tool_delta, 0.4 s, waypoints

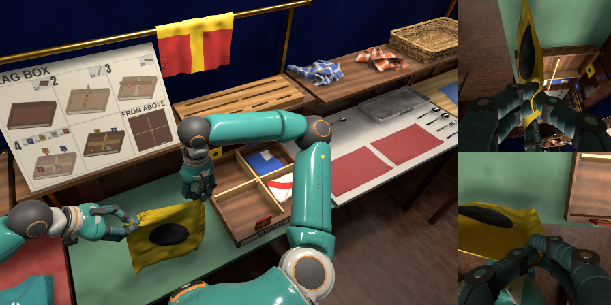R -72 657 475, -1 100 0, 82 1 57, 0, tips 0 -5 146, 12 2 147, -12 7 147. L -239 656 389, 53 74 42, -47 -16 87, 0, tips 0 5 146, 12 -2 146, -12 -5 148. Base. Camera 1795, 1 71 70, 100 -2 0

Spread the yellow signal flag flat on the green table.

R484502521500503487500t500511495i500492496m500492497 L521480506500506500500t500487495i500508496m500512494 B500500500
